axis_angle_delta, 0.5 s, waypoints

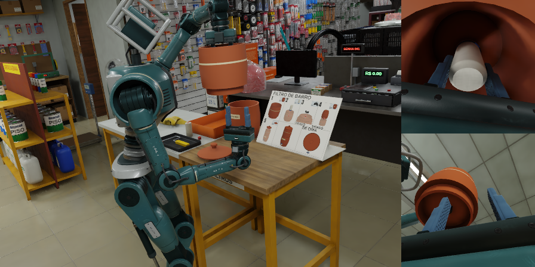R 400 -116 332, -1 0 100, 85 -53 1, 66. L 369 -19 505, 0 -1 -100, 96 -27 0, 53. Base. Camera 288 -1309 643, -3 95 -31, 99 -1 -11

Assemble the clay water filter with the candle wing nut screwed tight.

right position: -3.3 8.5 0.0; rotation: -0.86 -0.50 -0.08 0.2
left position: -0.7 -0.8 1.8; rotation: 0.01 0.00 1.00 25.3; gripper: 4.3
base: 0.0 0.0 0.0
